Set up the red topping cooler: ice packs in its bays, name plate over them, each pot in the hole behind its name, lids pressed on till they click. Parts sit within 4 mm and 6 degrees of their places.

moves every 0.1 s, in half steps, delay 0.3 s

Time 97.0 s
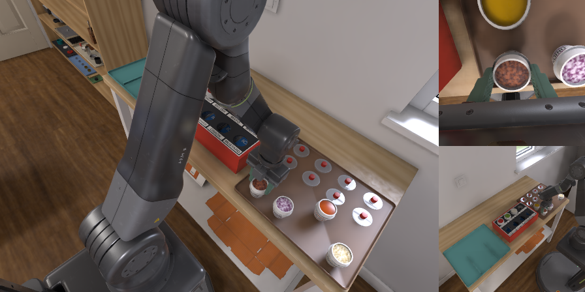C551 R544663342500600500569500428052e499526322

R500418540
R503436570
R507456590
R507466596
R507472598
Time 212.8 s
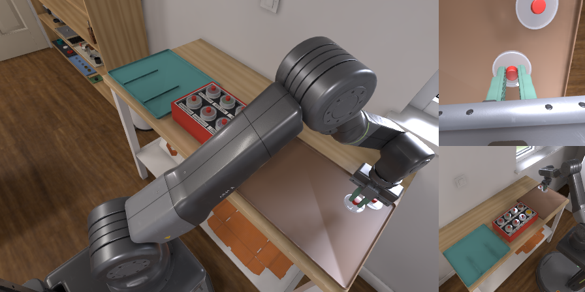C551 R612661334500600500569500428016e537549319

R423468575
R423468575
R423468573
R423468573
R423468573
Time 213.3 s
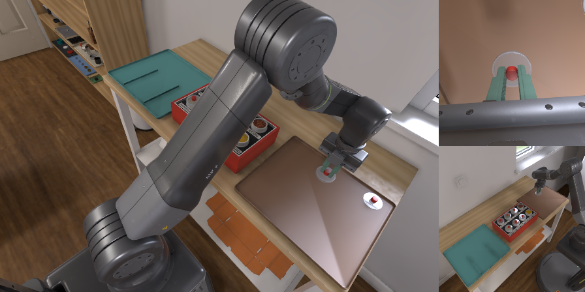C551 R591653354500600500569500428016e521540327

R423470573
R423470573
R423468573
R423470573
R425472573
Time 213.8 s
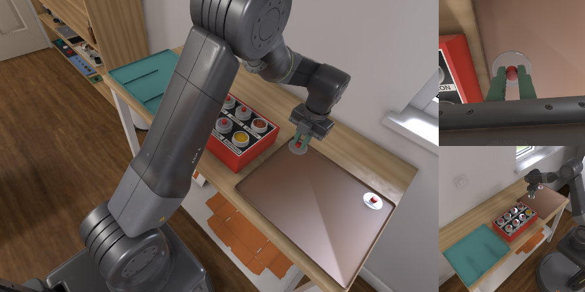C551 R571645374500600500569500428016e507534332

R425476573
R427486569
R449506549
R472522524
R492520506
